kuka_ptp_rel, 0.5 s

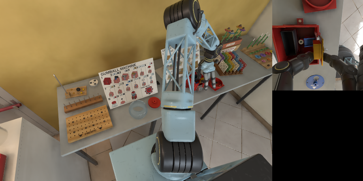R joints 23 55 -42 94 36 49 105, 470 -575 132, -12 -4 -99, -99 6 12, 15, tips 0 -20 175, 30 108 170, 0 18 177, -30 95 176. Torso joints 626. Base. Camera 8 174 919, 56 -23 -80, -38 -93 0

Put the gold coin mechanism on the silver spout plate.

PTP_REL {A1 0.35, A2 -0.03, A3 0.47, A4 0.02, A5 0.61, A6 -0.41, A7 -0.46}
GRIP(0.0)
